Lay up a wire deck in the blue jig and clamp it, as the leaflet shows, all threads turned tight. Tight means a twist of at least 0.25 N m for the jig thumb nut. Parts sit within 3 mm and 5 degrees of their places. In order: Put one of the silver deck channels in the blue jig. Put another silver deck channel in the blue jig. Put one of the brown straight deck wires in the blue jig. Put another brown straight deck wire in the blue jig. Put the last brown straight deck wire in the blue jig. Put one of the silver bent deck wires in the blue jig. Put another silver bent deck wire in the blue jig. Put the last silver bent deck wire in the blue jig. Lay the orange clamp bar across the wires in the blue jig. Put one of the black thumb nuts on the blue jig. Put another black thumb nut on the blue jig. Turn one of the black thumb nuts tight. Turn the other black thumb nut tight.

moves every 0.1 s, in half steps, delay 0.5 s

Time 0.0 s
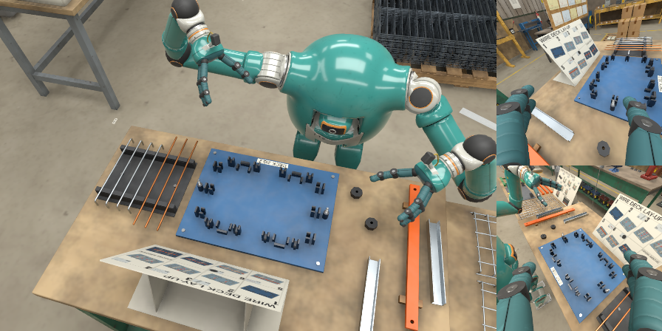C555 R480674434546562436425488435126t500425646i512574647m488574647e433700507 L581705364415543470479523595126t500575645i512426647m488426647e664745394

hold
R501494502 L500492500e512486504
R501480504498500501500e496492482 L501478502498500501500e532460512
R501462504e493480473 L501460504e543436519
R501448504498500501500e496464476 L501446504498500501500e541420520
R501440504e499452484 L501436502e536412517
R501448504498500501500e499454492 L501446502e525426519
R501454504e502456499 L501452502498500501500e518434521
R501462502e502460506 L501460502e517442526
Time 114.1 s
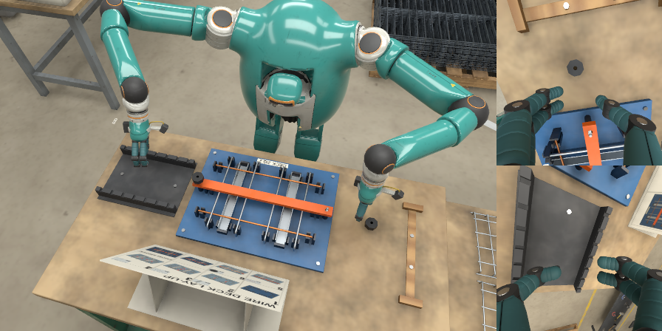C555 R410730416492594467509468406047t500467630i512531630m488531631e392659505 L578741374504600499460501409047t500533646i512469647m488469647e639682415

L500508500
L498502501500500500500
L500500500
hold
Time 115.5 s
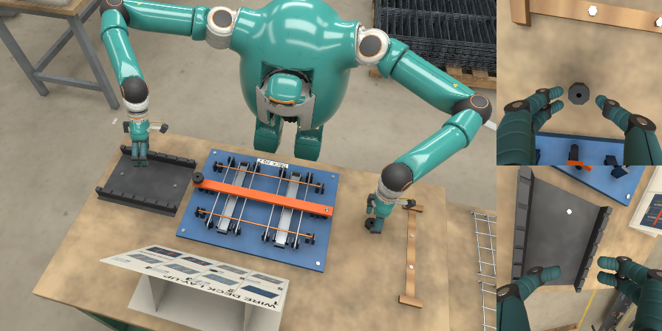C555 R410730416492594467509468406047t500467630i512531630m488531631e392659505 L585754372500600501481501402047t500533646i512469647m488469647e643687419

Lt500491498i500506499m500507498
L500502500t500487496i500509498m500510497
Lt500492498i500506499m500507498
Lt500493498m500508498
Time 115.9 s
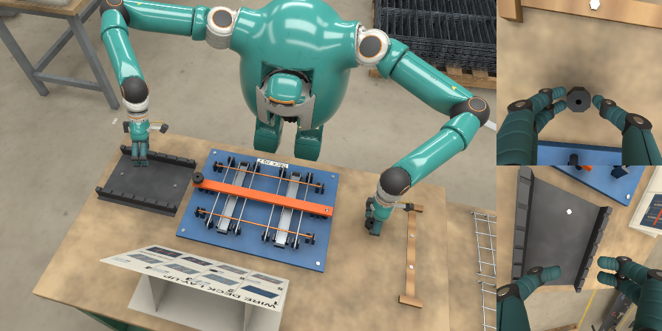C555 R410730416492594467509468406047t500467630i512531630m488531631e392659505 L585759372500600501481501402037t500528646i512473647m488474647e642689419

R502500499 L500496500t500494498m500507498
R515502496504502499500 L500482500t500495499i500503500
R533504493506506498500 L500462500500496500500t500496499i500502500m500506499
R551506488510512497500e503502451 L498450501500482500500
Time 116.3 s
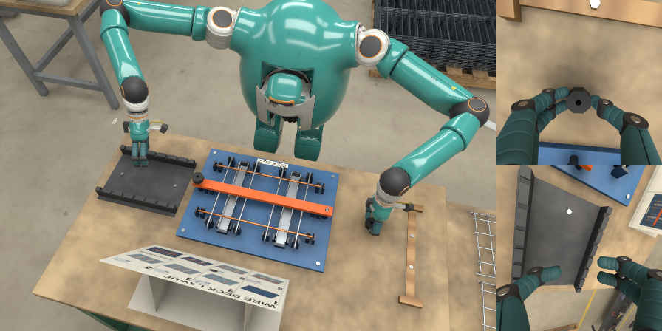C555 R410730416492594467509468406047t500467630i512531630m488531631e392659505 L585759372500600500481500402029t500523645i512477646m488477647e642689419

R562508485515516496500 L496444501502470499500t500496499i500501499m500504499
R578510481519518493500 L492444500502464499500t500497499
R588514480521520492500 L484446502500462500500
R591512477520522490500 L474452505500462500500
R587512478518522491500 L465458508500462500500t500496499m500505499
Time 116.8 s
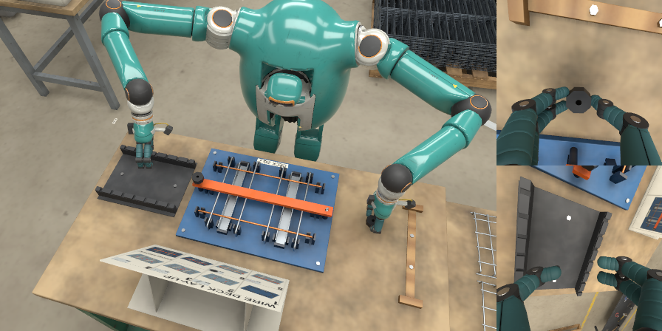C555 R415730415492595470506471405047t500467630i512531630m488531631e392660502 L585754372500600500484500401030t500524646i512477647m488477647e643687419

R578514483516520491500 L455468510500462500500t500495499i500502500
R567516486514516492500e531510438 L449476512500462500500m500506499
R549516489511512493500 L445486513500462500500
R531516491509510493500 L444494514500462500500
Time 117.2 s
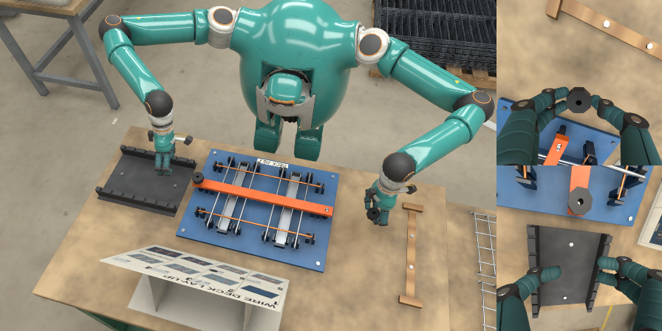C555 R432733411493599485491485402047t500467630i512531630m488531631e395663484 L582742373500600500511500401030t500524646i512477646m488476647e642683418

R514512498 L444500514500462500500t500496499m500504499
R504504499 L441500512501462502500t500497499i500501500
R500500500 L443502512500462500500
L447506512500462500500m500503499
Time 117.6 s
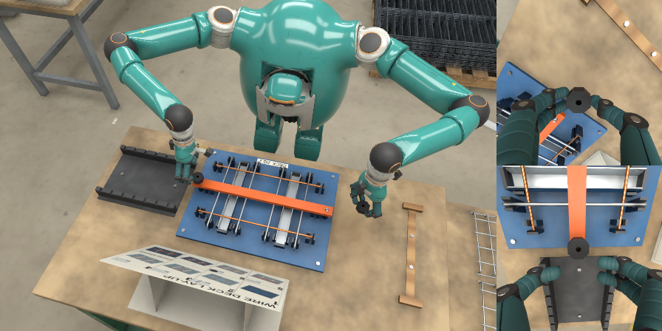C555 R448736408498600498477498403047t500467630i512531630m488531631e401666468 L572735375500600500539500408030t500524646i512477646m488477647e637682413

L455510510500466500500t500497499
L465512508500472500500
L481510505500484500500m500504499
Lm500505499
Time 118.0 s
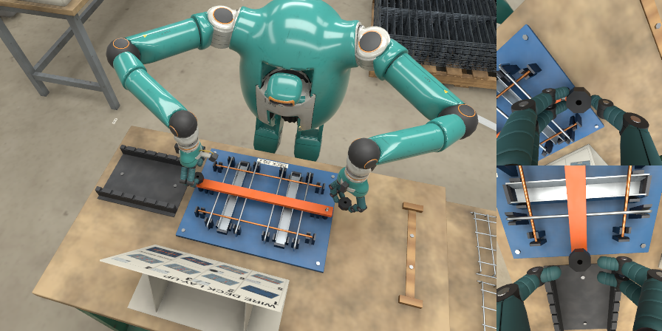C555 R451737408501600501474501404047t500467630i512531630m488531631e404667464 L559735378501600500566500425031t500524646i512477647m488477647e626685406

hold
L500500500
Lm500504499
hold
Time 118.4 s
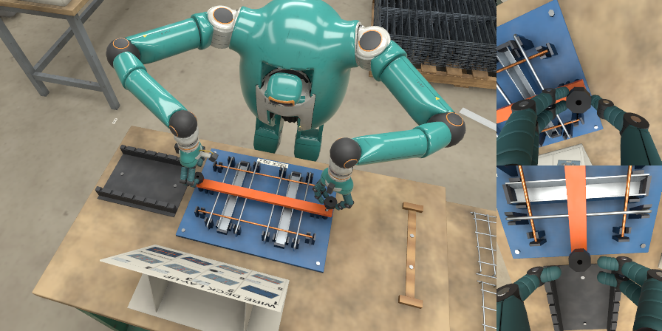C555 R451738408501600501474501404047t500467630i512531630m488531631e404668464 L551737380501600500579499439031t500524646i512477647m488476647e620688403

hold
R502512499 L500508500501500502500
R501526498 L499516498502500501500
R502530499 L499518498502500501500
R502528499t500503500i500496500m500496500 L498512501
R500522500t500509500i500495500m500495500 L500508500
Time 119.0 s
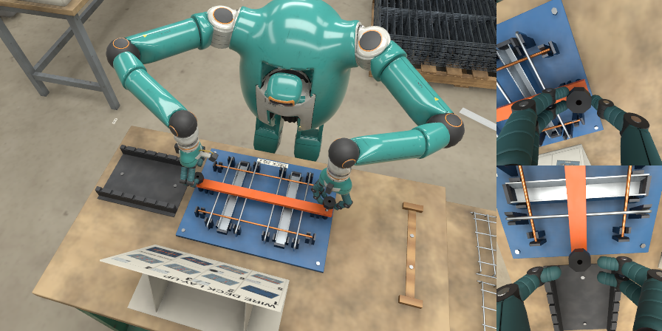C555 R451738408501600501474501404047t500467630i512531630m488531631e404668464 L551738380501600500579499439031t500524646i512477647m488477647e620688403

R500514500i500495500m500495500 L500508500
R500508500t500505500i500495500m500495500 L500508500
R500506500t500502499i500495500m500495500 L500506500
Rt500501498i500498499m500497499 L500504500
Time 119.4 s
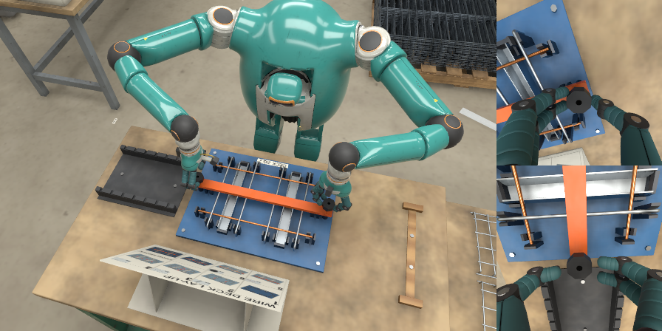C555 R452742407501600501474501404046t500467630i512531630m488531631e404670463 L551741380500600502580501439031t500524646i512477647m488477647e621689404

Rt500507496i500494497m500494497 L500504500
Rt500513493i500490495m500489495
Rt500513493i500490495m500489495
Rt500514494i500488496m500488496
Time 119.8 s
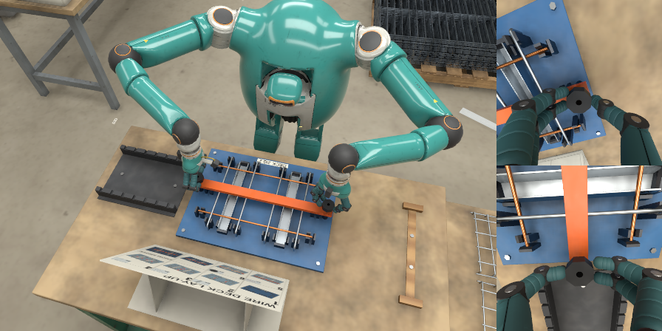C555 R452745407501600501474501404032t500475630i512525630m488525631e404672463 L551742380500600501579501439031t500524646i512477647m488477647e621690404

Rt500511496i500491497m500491497
Rt500507498i500494498m500493498
Rt500506498i500495498m500495498
Rt500504499i500496499m500496499 L498502501
Ri500497499
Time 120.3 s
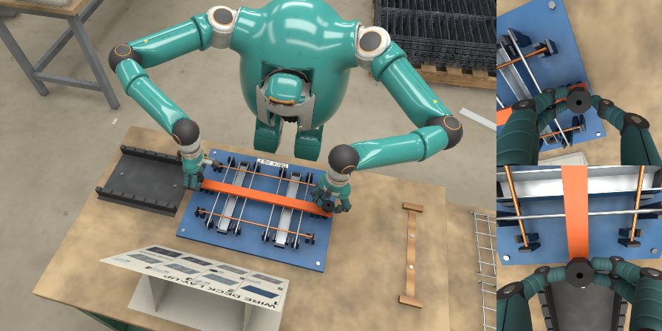C555 R452745407501600501474501404029t500476629i512522630m488523630e404672463 L551743380500600501579501439031t500525646i512477647m488477647e621691404

Rt500503499m500497499
Ri500498499 Lt500495499i500502499m500504499
Rt500502499m500498499 Lt500494499
Li500503499m500505499
R500500500500522500500t500504499i500497499m500497499 L498500501500524500500t500491497i500505498m500507498
R500500500500564500500m500496499 L498500501500566500500t500489497i500506498m500509498
R500502500500594500500t500505499i500496499 L498502499500596500500m500508498
R500502500500602500500m500495499e500494500 L498500499501606502500
R500500500500602500500t500506498i500495498m500495498 L498500501499608502500
R500502500500604500500i500494498m500494498 L498500501498610501500t500490497i500505499
R500502500498604501500t500505498i500495498m500495498 L496500501498608501500
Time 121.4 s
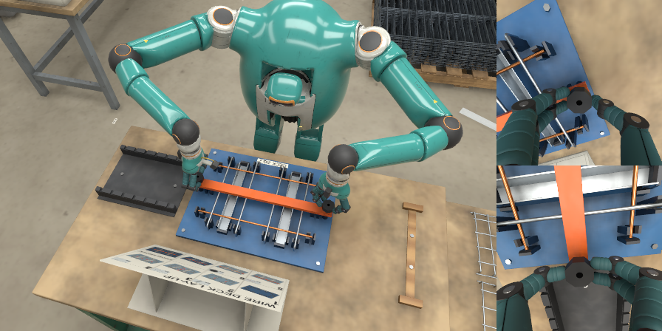C555 R452745407501600501454501411030t500476629i512523630m488523630e404672463 L551743380500600501564501424029t500524645i512479646m488478647e621690404

R500500500498604501500 L496500501500608500500t500491497i500504499m500507498
R500500500499604498500m500494498e500494500 L496500501500608500500
R500502500499604498500t500506498i500494498 L496500501501610502500
R500502500500604500500 L497500503501610502500i500505499m500508498
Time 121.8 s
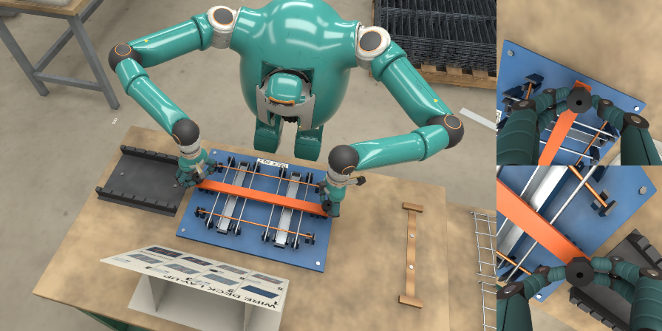C555 R452745407501600501409501459029t500477629i512523630m488523630e404671462 L551743380500600501501501400029t500524646i512479646m488478647e621689404

R500500500500604500500 L497500503499608502500t500490497i500507498m500509497
R502500499500604500500 L497500503499610502500t500489497
R502500499500604500500e501494498 L499500502498610501500m500510497
R502502499500604500500 L499500502500608500500t500490497
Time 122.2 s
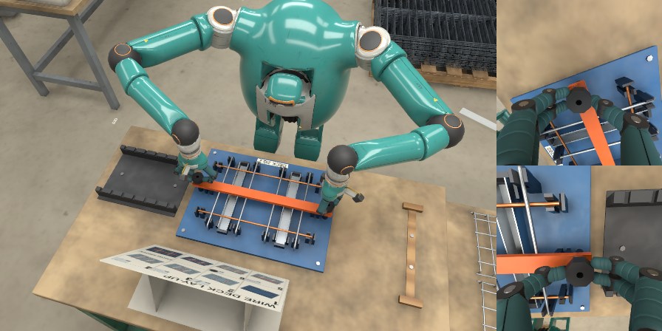C555 R451746407501600500410501543029t500477629i512523630m488523630e404671463 L550743380500600502423501437029t500524645i512478646m488477647e621688403

R500502500498604501500 L499500502500608500500
R500500500498604501500 L499500502501608502500
R502502499500604500500 L499500502501610502500
R502502499499604498500e502494499 L501500502501610502500
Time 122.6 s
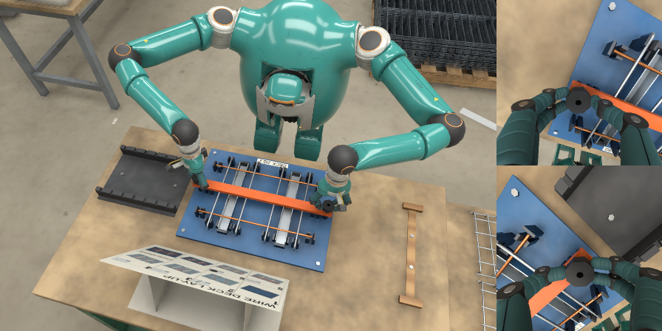C555 R451746407501600501456499590029t500477629i512523630m488523630e404671463 L550743380500600501400500501029t500523645i512478646m488477646e621687403

R502502499498604499500 L501500502499610502500t500492497
R501500498498604501500 L501500502499608502500
R501500498500604500500 L501500502500608500500
R501502498500604500500 L498500501500608500500
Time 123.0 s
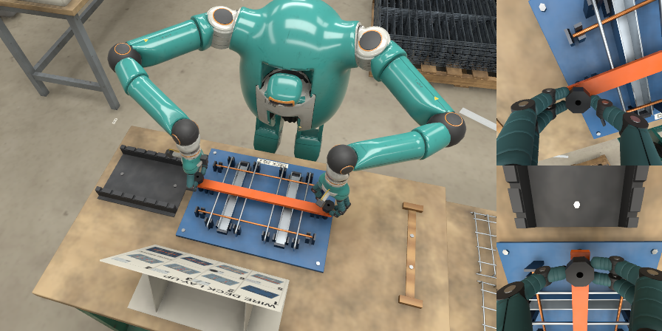C555 R451746407500600501531499595029t500477629i512523630m488523630e404670463 L550743380500600502431499572029t500523645i512478646m488477646e621687403

R499502498500604500500e502494499 L498500501500608500500t500489497i500508498m500511497
R499500498498604501500t500503499i500497499m500497499 L500500500500610500500t500494499i500504499m500506499
R499500498498604501500t500501500i500500501m500500501 L500500500500608500500t500499500i500499500m500500501
R499502498500582500500t500498500i500502500m500502500 L498500501500584500500t500501500i500498500m500498500
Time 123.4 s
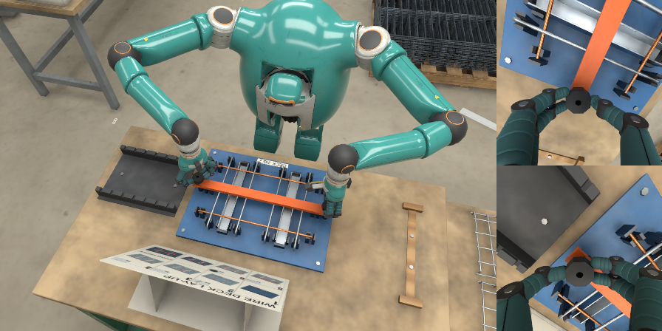C555 R451746407501600501593499537029t500477629i512523630m488523630e404670463 L551743380500600501514499599029t500523645i512478646m488477646e621686404

R499502498500540500500t500497500i500503500m500503500 L498500501500542500500t500503500i500497500m500497500
Rt500496500i500504499m500504499 Lt500504499i500496500m500496499
Rt500496500i500504500m500504500
hold
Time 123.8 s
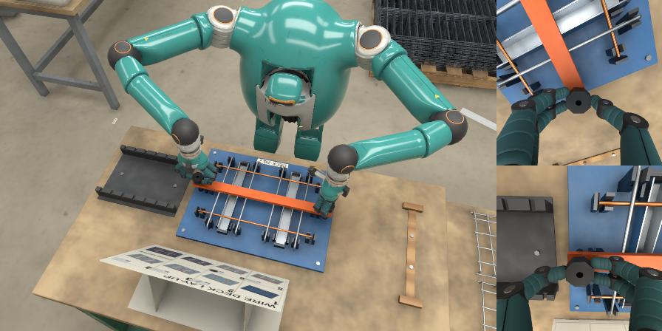C555 R451746407501600501596500471029t500476629i512523630m488523630e404669463 L551743380500600501575499567029t500524645i512478646m488477647e621685404

Lt500502500i500498500
R500500500500492500500 L502502499500492500500
R500500500500454500500 L500502500500454500500i500498501
R500500500500412500500 L500500500500412500500
